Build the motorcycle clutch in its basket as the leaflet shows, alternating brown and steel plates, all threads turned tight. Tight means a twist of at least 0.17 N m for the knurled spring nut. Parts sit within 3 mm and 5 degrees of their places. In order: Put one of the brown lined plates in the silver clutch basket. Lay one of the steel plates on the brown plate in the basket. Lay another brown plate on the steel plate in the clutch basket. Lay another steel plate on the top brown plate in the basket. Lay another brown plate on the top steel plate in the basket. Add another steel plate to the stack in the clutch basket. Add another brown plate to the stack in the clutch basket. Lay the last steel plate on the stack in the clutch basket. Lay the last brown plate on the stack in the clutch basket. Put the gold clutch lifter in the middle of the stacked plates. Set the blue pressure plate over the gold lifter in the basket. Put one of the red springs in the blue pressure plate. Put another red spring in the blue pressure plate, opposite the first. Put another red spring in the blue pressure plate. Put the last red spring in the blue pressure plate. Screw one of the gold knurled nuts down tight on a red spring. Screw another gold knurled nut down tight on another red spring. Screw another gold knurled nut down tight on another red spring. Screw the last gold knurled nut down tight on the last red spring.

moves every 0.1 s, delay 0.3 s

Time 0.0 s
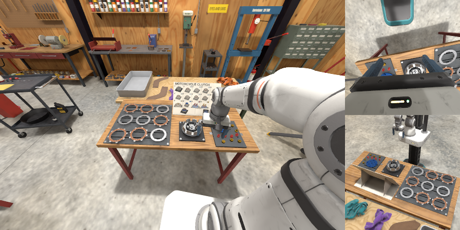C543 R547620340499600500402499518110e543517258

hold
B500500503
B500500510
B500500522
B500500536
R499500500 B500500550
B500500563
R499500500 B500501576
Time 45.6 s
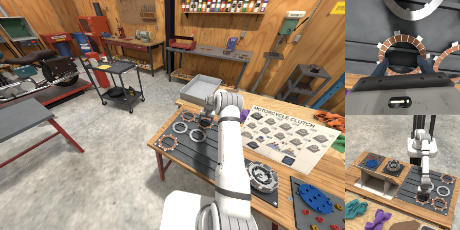C543 R569682422500600500406500535080e558574344

R511475466500502500500
R514478457500503500500
R515480453500504500500
R515481451500504500500
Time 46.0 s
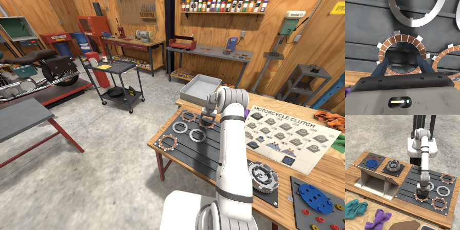C543 R572672412500600500407500537080e559563338

R515481451499504500500
R516481451499503500500
R516482452499503500500
R516482452500504500500
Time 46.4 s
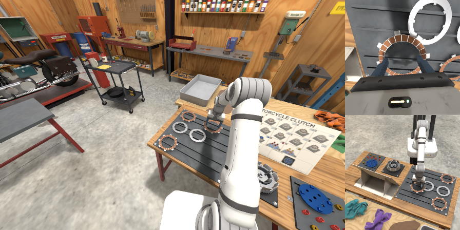C543 R578665394500600500409500541080e561547325

R516482452500504500500
R518483451499504500500
R520486452499503500500
R523490453499503500500
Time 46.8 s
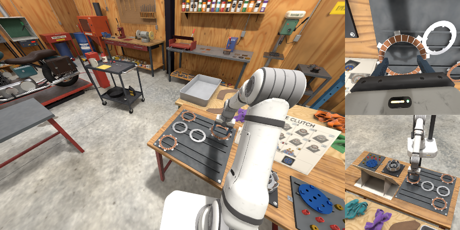C543 R585658374500600501411499546080e563536310

R525493453499504500500
R528496454499504500500
R530498455500504500500
R531500456500504499500
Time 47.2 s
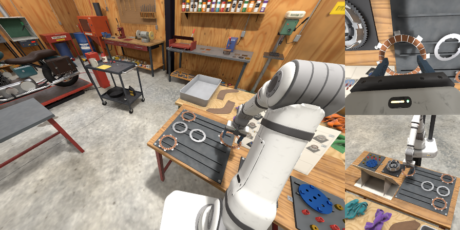C543 R594654354500600500414500551080e564529296

R531501456499503499500
R531501456499503500500
R532501457500504500500
R531501458500504500500
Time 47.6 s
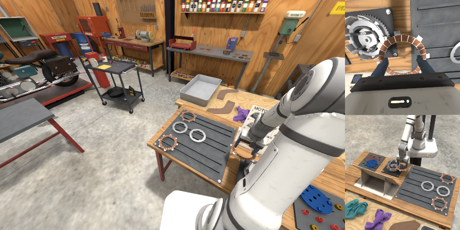C543 R607653335500600500417500555080e568526287

R529501461499503500500
R523501469499502499500
R516501479499502499500
R508500489
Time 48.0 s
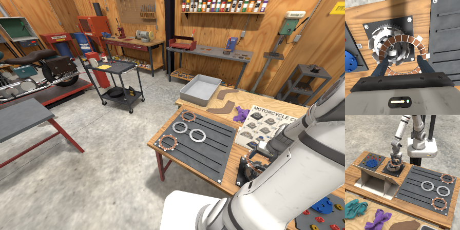C543 R621654316499600500420499560080e573525279

hold
hold
hold
R500507501
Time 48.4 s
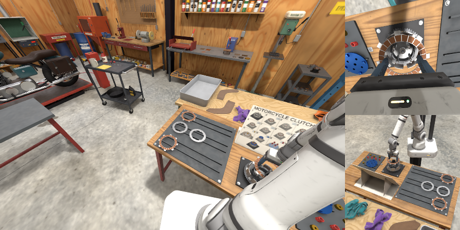C543 R624654311500600500421500561080e574525277

R500515501
R500521501
R500523500
R500521500
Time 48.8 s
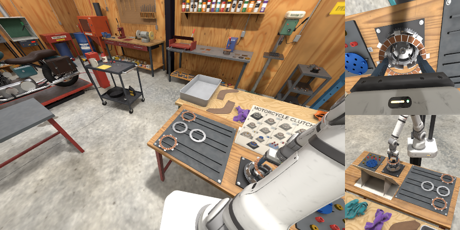C543 R624657312500600500421500561080e576526279

R500517500
R500513500
R500510500
R500506500
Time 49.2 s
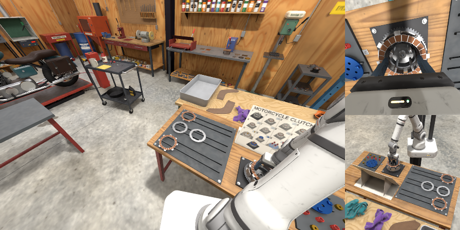C543 R624666312500600500421500561080e582530283

hold
hold
R500500500500500500490
R500500500500500500490
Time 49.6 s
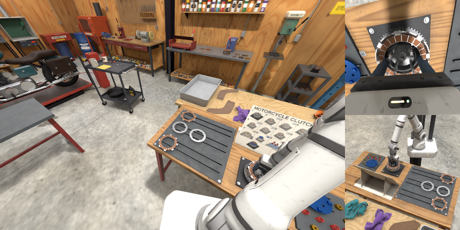C543 R624669312500600500421500561080e584531284

R500500500500500500490
R500500500500500500490
hold
R500500500500500500504
hold
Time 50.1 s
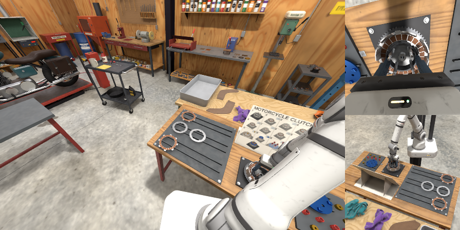C543 R624669312500600500421500561069e584531284

hold
hold
hold
hold
R500489500
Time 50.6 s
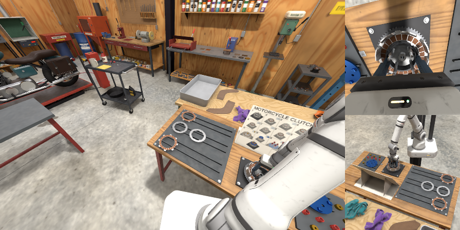C543 R624669312500600500421500561073e584531284

R500477500
R499463500
R496457504
R485467516
R472483528500500500488
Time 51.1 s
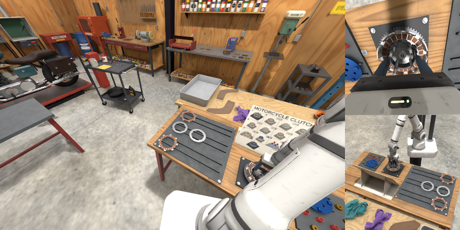C543 R624660312500600500421500561073e578527280

R464496536
R461501539
R460505540
R460508541500499501500
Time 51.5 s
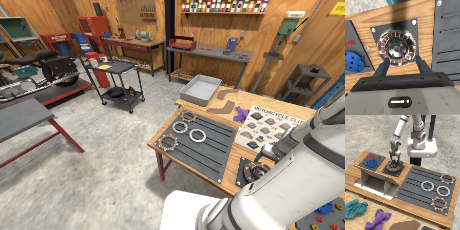C543 R616651320501600500421500561066e568524279

R461510540
R461512540
R461513540501500500500
R461514540
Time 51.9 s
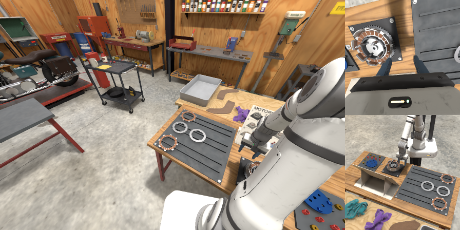C543 R599653336500600499420501560061e564525288

R461514539
R461514540501499501500
R461514540
R461515540
